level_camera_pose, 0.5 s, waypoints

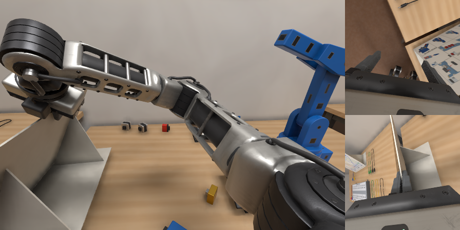R -285 154 338, -47 69 54, 86 50 11, 3. L -406 134 -1, -26 95 17, 54 -1 84, 110. Base. Head -50 25. Camera 444, 0 42 91, 100 0 0
R429539334453569554586550511003 L398533250474595517554499584110 B500500500 E500500

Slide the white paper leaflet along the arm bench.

R427543331455568557586551507000 L398533250474595518554499584110
